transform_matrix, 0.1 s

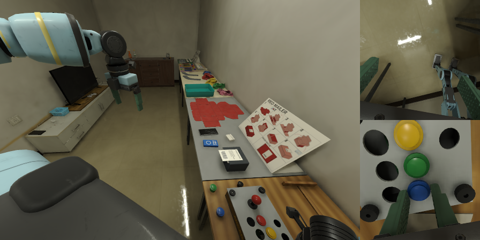R 311 -241 76, -6 -4 -100, 52 -86 1, 30. L 420 425 411, 0 0 -100, 0 -100 0, 110. Base. Camera 127 40 650, 72 37 -59, 45 -89 0
right matrix: 0.854 0.516 -0.061 0.311 0.514 -0.857 -0.044 -0.241 -0.075 0.006 -0.997 0.076; gripper: 0.030
left matrix: 1.000 0.001 0.003 0.420 0.001 -1.000 0.002 0.425 0.003 -0.002 -1.000 0.411; gripper: 0.110
base: 0.000 0.000 0.000

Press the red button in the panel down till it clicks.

right matrix: 0.851 0.523 -0.050 0.325 0.523 -0.852 -0.029 -0.231 -0.057 -0.001 -0.998 0.094; gripper: 0.035
